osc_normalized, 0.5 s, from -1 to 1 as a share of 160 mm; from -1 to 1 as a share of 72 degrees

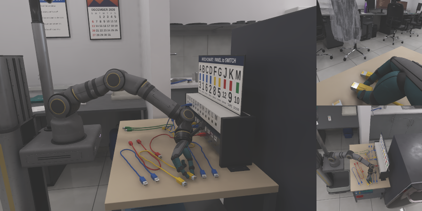R 521 -334 17, 32 -57 -76, -88 -48 0, 2, tips 13 29 104, 13 50 106, 6 37 56. Base. Camera 352 -933 394, 12 97 -23, 99 -13 -3

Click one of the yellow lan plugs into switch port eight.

[0.116, 0.547, 0.239, 0.010, 0.008, 0.302, 1.00, -0.005, -0.029, 0.009, -0.003, 0.027, 0.010, 0.000, 0.004, -0.016, 0.000, 0.000, 0.000]
